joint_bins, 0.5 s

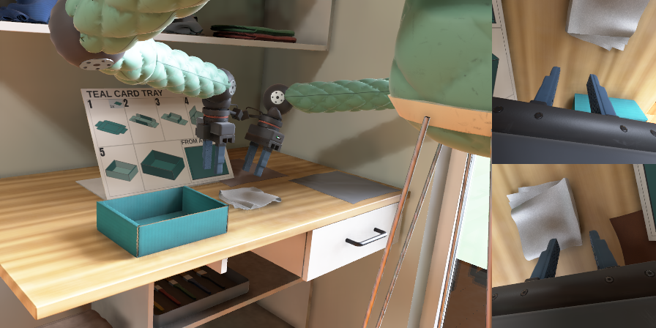R joints 34 53 -53 96 74 -67 -46, 737 -346 870, 8 34 -94, 97 -24 0, 45. L joints 67 6 -94 77 69 -79 -27, 751 -198 897, 0 1 -100, -98 19 0, 41. Torso joints 884. Base. Camera -83 670 1221, 62 -74 -25, -75 -65 7

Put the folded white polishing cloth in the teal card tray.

127 126 127 123 128 130 122 105 119 100 126 89 126 137 116 102 129 128 128 128
